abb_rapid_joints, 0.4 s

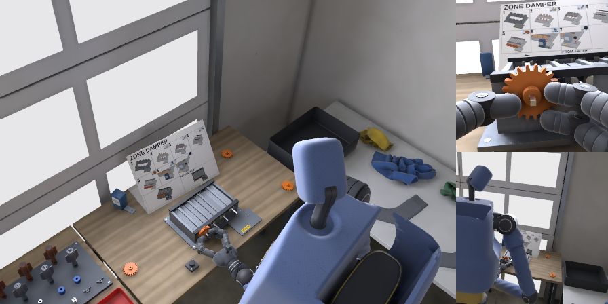R joints -11 26 -57 110 70 1 106, 554 -152 57, 99 -15 4, -15 -98 -12, 20, tips 0 -22 158, 15 21 161, -15 20 159. Torso joints 900. Base. Camera -164 689 1736, 42 -55 -72, -76 -64 5
MoveAbsJ [-10.9,26.1,-57.2,109.9,69.7,1.0,105.8], vmax, fine, tool0;
g_MoveTo 20.1;
Set_thumb [0.0,-22.3,158.4];
Set_index [15.2,21.0,160.6];
Set_middle [-15.2,19.5,159.3];
Set_torso [900.0];
Set_base [0.0,0.0,0.0];

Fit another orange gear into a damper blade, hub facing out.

MoveAbsJ [-11.3,26.1,-57.3,110.0,69.9,1.4,105.7], vmax, fine, tool0;
g_MoveTo 20.9;
Set_thumb [0.0,-22.7,158.5];
Set_index [15.2,21.1,159.6];
Set_middle [-15.2,20.4,159.2];
